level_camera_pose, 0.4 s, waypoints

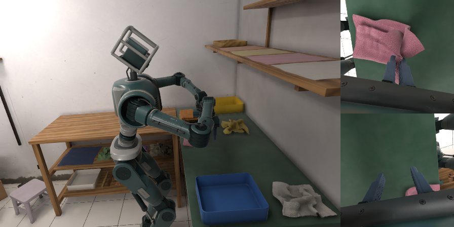R 176 574 1071, -1 100 0, -100 -1 6, 56. L 171 608 1298, 2 100 -1, 100 -3 -7, 8. Base. Camera 723, -3 36 93, 100 7 0
R544644518499600500400499506056 L543652574502600499600497493008 B500500500

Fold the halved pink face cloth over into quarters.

R544644518499600500400499505056 L542652574503600499600497493005
